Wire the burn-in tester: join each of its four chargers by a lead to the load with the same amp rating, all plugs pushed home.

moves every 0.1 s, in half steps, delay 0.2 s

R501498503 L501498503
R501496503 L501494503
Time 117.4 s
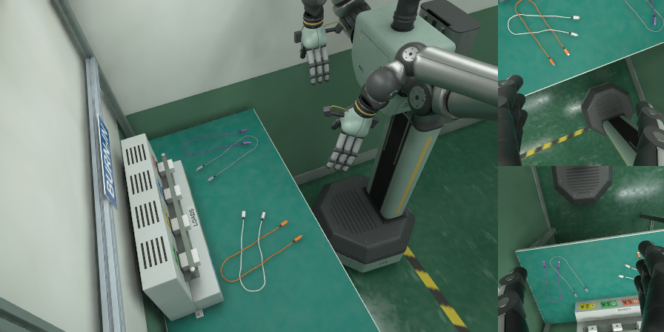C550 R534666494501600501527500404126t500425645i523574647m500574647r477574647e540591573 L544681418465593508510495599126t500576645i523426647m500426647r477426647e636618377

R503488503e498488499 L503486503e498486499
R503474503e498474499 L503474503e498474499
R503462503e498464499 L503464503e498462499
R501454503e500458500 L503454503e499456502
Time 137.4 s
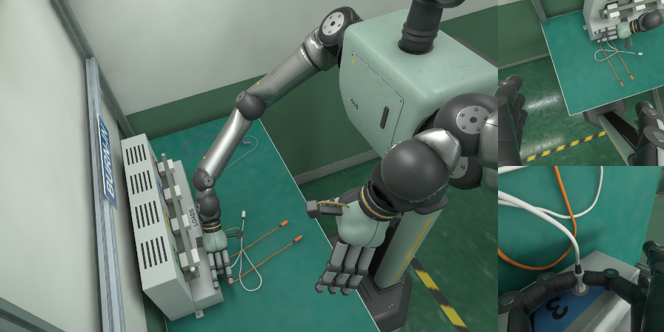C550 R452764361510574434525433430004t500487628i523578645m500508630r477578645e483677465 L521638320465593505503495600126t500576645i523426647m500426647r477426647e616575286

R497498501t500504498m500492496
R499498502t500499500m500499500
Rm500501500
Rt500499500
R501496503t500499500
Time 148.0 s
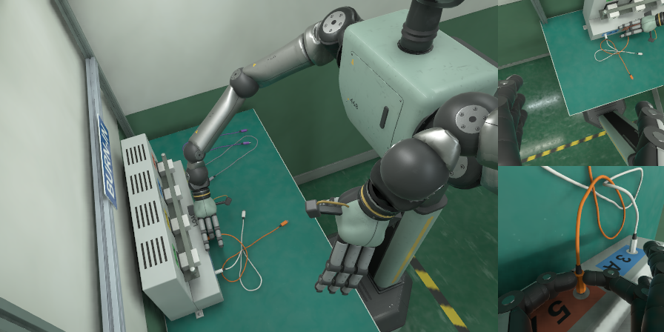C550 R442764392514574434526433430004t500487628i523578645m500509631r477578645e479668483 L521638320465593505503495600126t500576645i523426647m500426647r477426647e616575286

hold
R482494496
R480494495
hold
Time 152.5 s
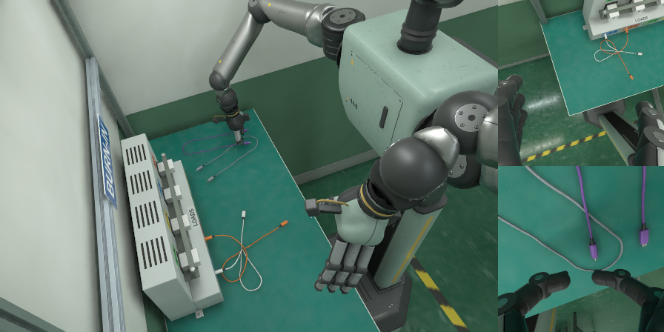C550 R466759510517599503500496600022t500479629i523602629m500519630r477602629e497632533 L521638321465593505503495600126t500576645i523426647m500426647r477426647e616575286

R505506498500498500500
hold
hold
hold
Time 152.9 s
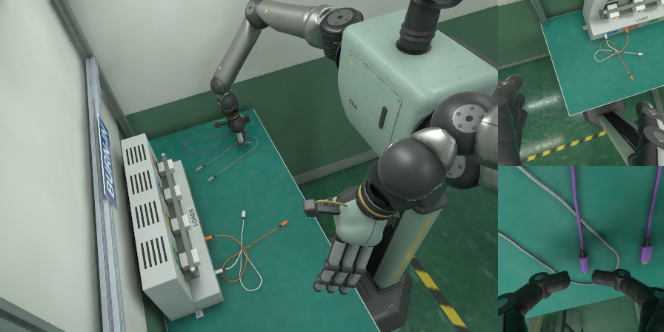C550 R467766512519598502493499600022t500479629i523602629m500519630r477602629e495635531 L521638321465593505503495600126t500576645i523426647m500426647r477426647e616575286

hold
R501498498
hold
hold
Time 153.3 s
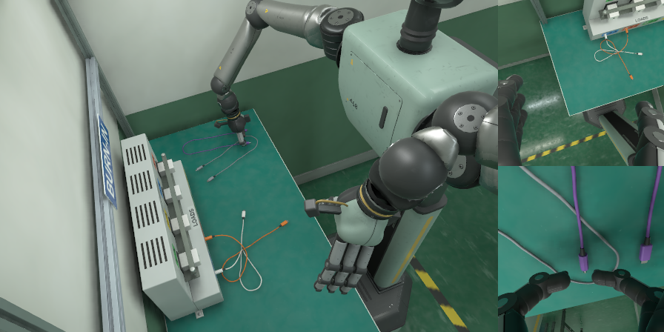C550 R467766512519598502493499600022t500479629i523602629m500519630r477602629e495635531 L521638321465593505503495600126t500576645i523426647m500426647r477426647e616575286

R503498499
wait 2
R497510503501496503500
R493522508501494503500
R497530508
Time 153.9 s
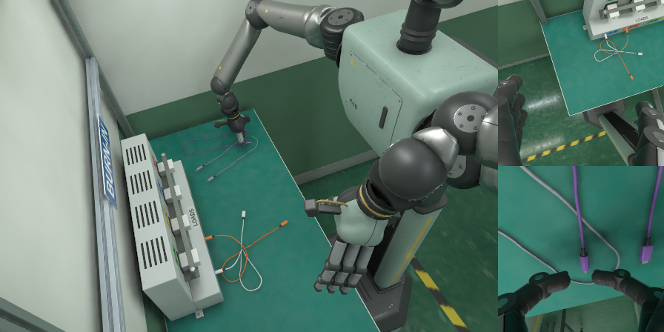C550 R467766512519598502493499600022t500479629i523602629m500519630r477602629e495635531 L521638321465593505503495600126t500576645i523426647m500426647r477426647e616575286

R503532503t500502500m500498500
R508526503t500505500m500495500
R506516502
R504508501m500495500
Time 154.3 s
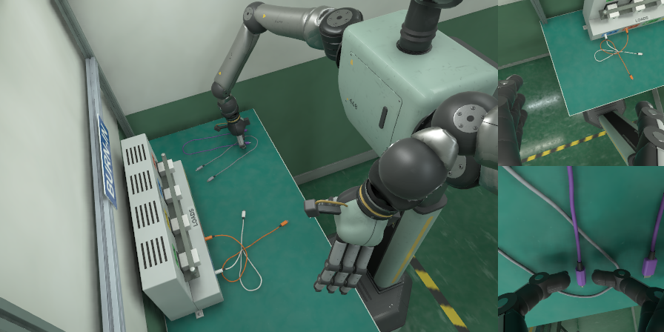C550 R466772513518598503490499600022t500480629i523602629m500519630r477602629e493638528 L521638321465593505503495600126t500576645i523426647m500426647r477426647e616575286

Rt500503500m500495500
Rm500495500
R502500501t500503500m500495500
Rt500499500m500499500
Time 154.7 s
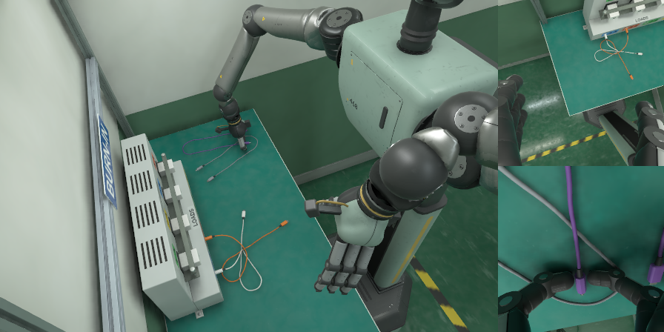C550 R467775513517598503490498600012t500484628i523603629m500513630r477602629e492639527 L521638321465593505503495600126t500576645i523426647m500426647r477426647e616575286

Rt500505497i500497503m500491494r500499502
R502498501t500511493i500494505m500481487r500497503
R502482501t500516489m500476481r500494505
R503462497502506501500t500515490i500494505m500478483r500494505
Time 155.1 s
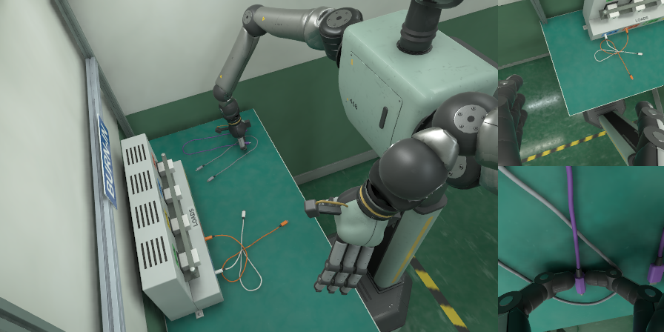C550 R467775513517598503490498600008t500485628i523603629m500511630r477602629e492639527 L521638321465593505503495600126t500576645i523426647m500426647r477426647e616575286

R498444480506522506500t500516491i500494505m500477484r500494505
R494434462512538513500t500512494i500494505m500480488r500494505
R488448443516550516500t500509496i500493505m500485492r500493505
R485468429516556516500t500510495i500493505m500482489r500493504
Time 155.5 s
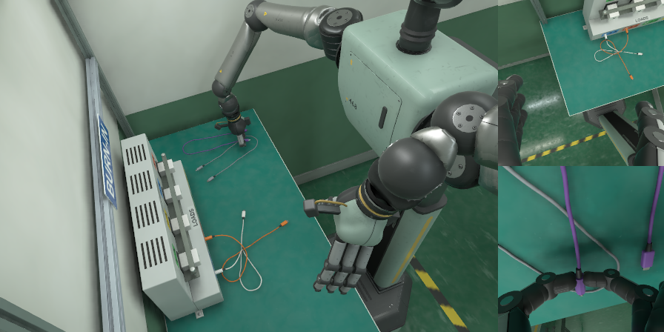C550 R467768512516599504498496600004t500487627i523597634m500509629r477596634e495636531 L521638321465593505503495600126t500576645i523426647m500426647r477426647e616575286

R482484424513558511500t500512493i500493504m500480486r500493504
R481492428507560505500t500514491i500494504m500477483r500493504
R483496433503562497500t500515490m500475481r500493504
R484496437502562488500i500496502r500493504e455512448
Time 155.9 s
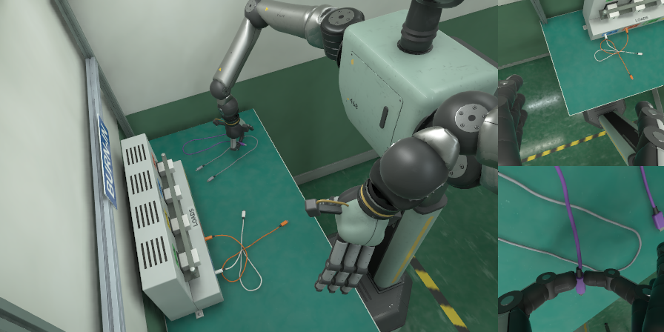C550 R463760498508599511538487592005t500487628i523589640m500509630r477588640e493635529 L521638321465593505503495600126t500576645i523426647m500426647r477426647e616575286

R482494441500560481500t500516490i500499501m500475481r500494503e453514441
R484494443499558478500
R484496443502558475500i500499500
R484496448503558473500i500503498r500498501
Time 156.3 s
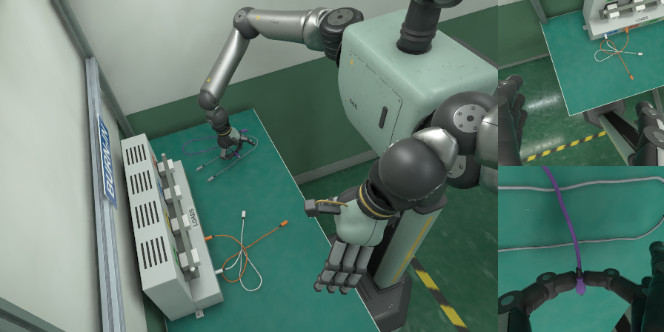C550 R459759484519598507573481565004t500487627i523584643m500509630r477581644e484638519 L521638321465593505503495600126t500576645i523426647m500426647r477426647e616575286

R483494445503560478500
R486494444504560482500i500499500
R486494442503560484500i500499501
R486494444501562485500
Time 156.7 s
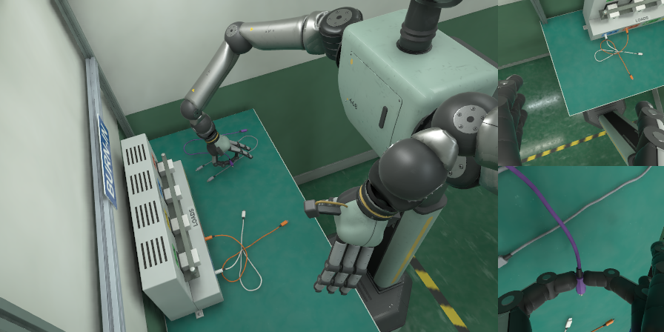C550 R456758472537593496590466527004t500487627i523586642m500509630r477578645e477643507 L521638320465593505503495600126t500576645i523426647m500426647r477426647e616575286

R485496446498560487500i500498501
R486496444497560484500i500502499
R484494442496562486500
R485494440494562487500i500502499
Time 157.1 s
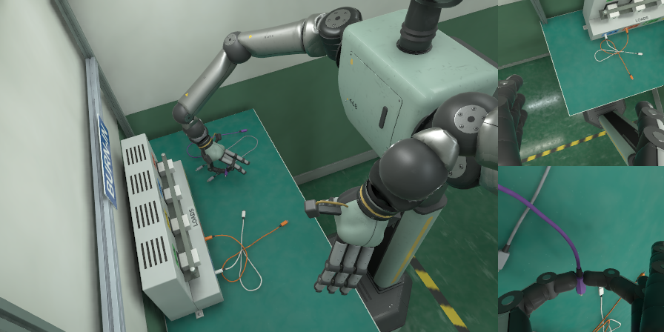C550 R453758459542588479588455485004t500487627i523585643m500509630r477578645e476648502 L521638320465593505503495600126t500576645i523426647m500426647r477426647e616575285

R485494440492562487500i500502499
R483496435490560486500
R479502431489560490500
R474510428488560492500
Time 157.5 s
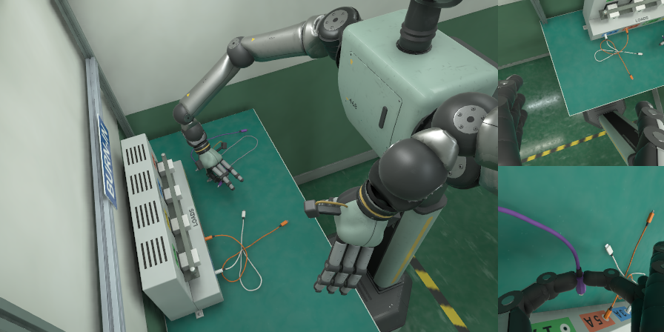C550 R449757445536583457567445450004t500487627i523587641m500509630r477578645e479653504 L521638321465593505503495600126t500576645i523426647m500426647r477426647e616575285

R465526435488558492500
R460540446489550494500
R458534462492532497500
R461516478
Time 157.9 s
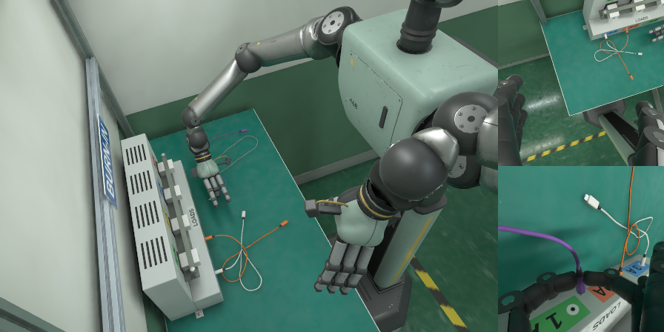C550 R443759429520576438536436432004t500487627i523587641m500509630r477578645e484662505 L521638321465593505503495600126t500576645i523426647m500426647r477426647e616575285

R476502490t500515492m500476483
R494500498t500511494i500499500m500481487r500498501
Rt500508497m500486492r500497501
Rt500507497m500487493r500498501
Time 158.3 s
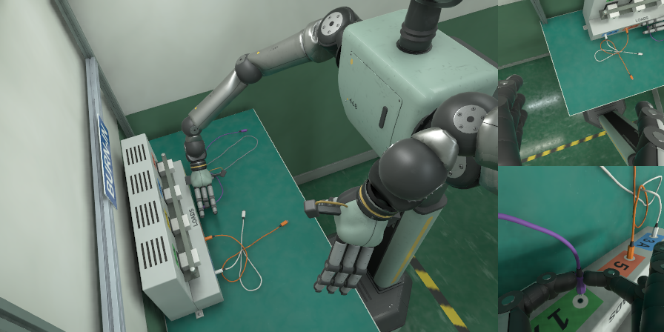C550 R435764423512574434525433430004t500487628i523587641m500509630r477578645e483666499 L521638320465593505503495600126t500576645i523426647m500426647r477426647e616575286

R504498501499502502500i500504498m500487492
Rr500501499
hold
hold
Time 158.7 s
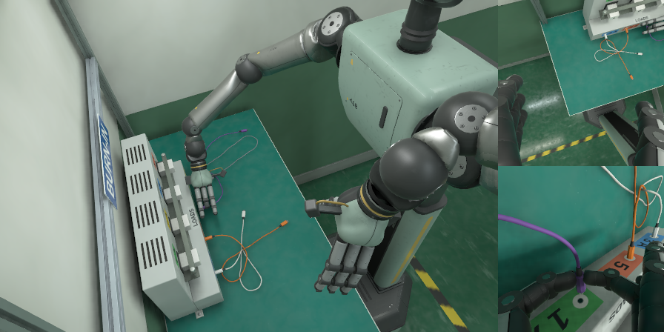C550 R435764424511574434525433430005t500486629i523582644m500509631r477576646e484666499 L521638321465593505503495600126t500576645i523426647m500426647r477426647e616575285

R498500499497506508500
R494502500495510513500
R494500500496508511500t500509495i500503498m500485491r500501500
R490498499498504506500t500508495m500487491
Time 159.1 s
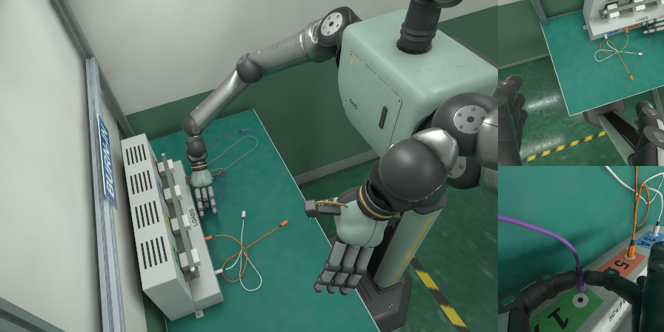C550 R434764423508574433525433430005t500486629i523586642m500509631r477576645e485667501 L521638320465593505503495600126t500576645i523426647m500426647r477426647e616575286

R494498498499502502500
hold
hold
R502498501
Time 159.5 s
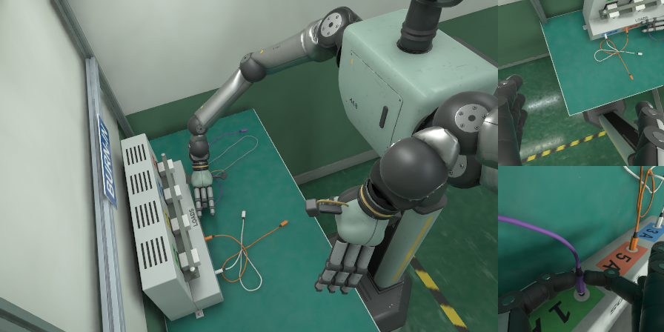C550 R432765423502573431526433430005t500486629i523586642m500509631r477577645e487668503 L521638321465593505503495600126t500576645i523426647m500426647r477426647e616575286

hold
R500500500499502502500
R498500499
R496498499
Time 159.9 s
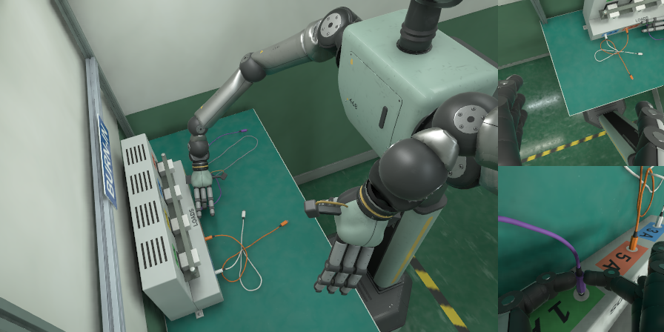C550 R432765423502573431526433430005t500486629i523586642m500509630r477577645e487668503 L521638321465593505503495600126t500576645i523426647m500426647r477426647e616575285

R493496495
R491496497
R491496497t500510494m500484490
R491494497t500511493m500482488
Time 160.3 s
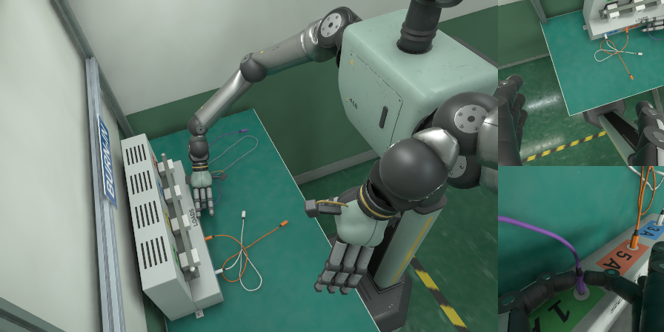C550 R431765423501573431525433430005t500486629i523587642m500509630r477577645e487668503 L521638321465593505503495600126t500576645i523426647m500426647r477426647e616575285

R489494496t500513492m500479486
R489496496t500514491m500477483
R487494495t500516490m500475481
R487494495m500474480
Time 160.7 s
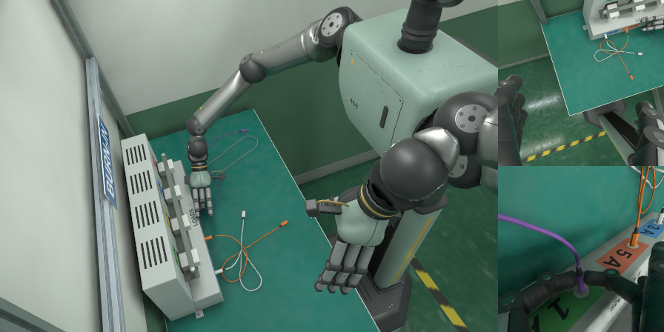C550 R431765423501573431525433430005t500487628i523587642m500509630r477577645e486668502 L521638321465593505503495600126t500576645i523426647m500426647r477426647e616575286

R485494495
hold
R483494494
hold
